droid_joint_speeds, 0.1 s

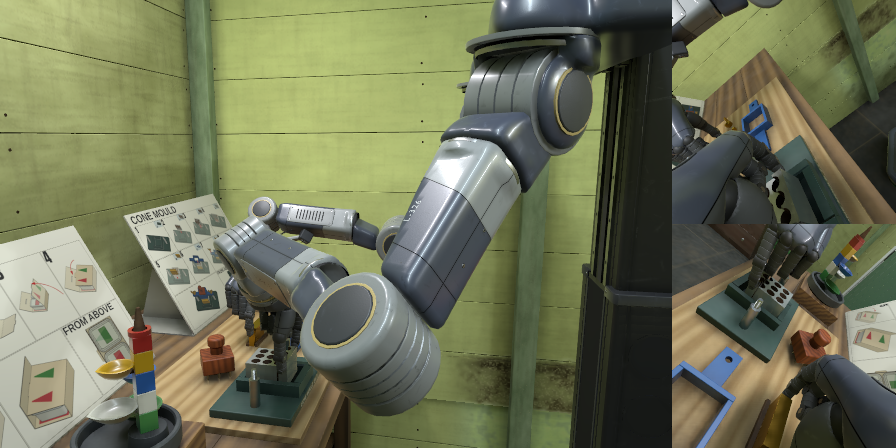R joints 9 39 -10 57 43 -94 -87, 535 -126 51, 0 0 -100, 1 100 0, 35, tips 15 11 125, 15 79 126, 6 43 74, -10 40 66, -21 39 59. L joints 47 48 -89 92 76 -67 -51, 406 53 76, -1 0 -100, 1 100 0, 34, tips 15 -14 124, 13 -81 125, 6 -45 63, -10 -43 56, -22 -42 51. Torso joints 660. Base. Camera 166 764 427, 21 -96 -18, -98 -22 -1

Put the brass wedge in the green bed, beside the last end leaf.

[0.00, 0.00, 0.00, 0.01, 0.00, 0.00, 0.00, 0.81, 0.009, 0.181, -0.030, 0.019, -0.167, -0.040, 0.000, 0.000, -0.021, 0.000, 0.010, -0.016, -0.002, 0.000, -0.021, 0.04, -0.05, -0.04, -0.03, -0.03, 0.03, -0.06, 0.80, 0.000, 0.000, 0.000, 0.000, 0.000, 0.000, 0.000, 0.000, 0.000, 0.000, 0.000, 0.000, 0.000, 0.000, 0.000, 0.000, 0.000, 0.000, 0.00]
